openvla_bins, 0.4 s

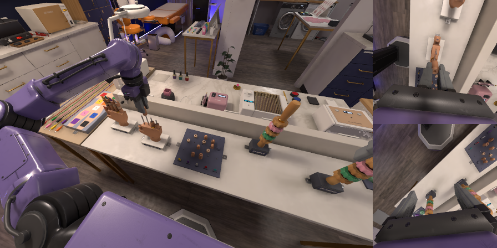R 373 87 220, 0 64 76, -65 -58 49, 94. L -182 -67 541, 0 65 76, 30 -73 62, 18. Base. Camera 619, 0 -65 -76

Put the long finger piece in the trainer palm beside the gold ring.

128 128 128 128 128 128 255 128 137 139 128 128 128 27 128 128 128
